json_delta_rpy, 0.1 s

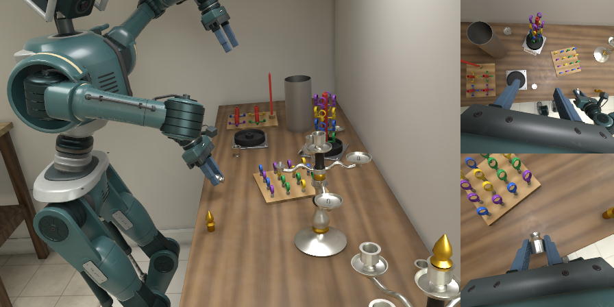R 375 -24 860, 46 -11 -88, -24 -97 -1, 28. L 437 262 1185, 41 -10 -91, -25 -97 0, 68. Base. Camera 516 -1130 1439, -8 91 -41, 99 4 -10

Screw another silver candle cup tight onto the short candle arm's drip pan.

{"right": {"position": {"x": 0.7, "y": -1.3, "z": 1.7}, "rotation": {"roll": 1.1, "pitch": 3.2, "yaw": 0.0}, "grip": 0.00}}
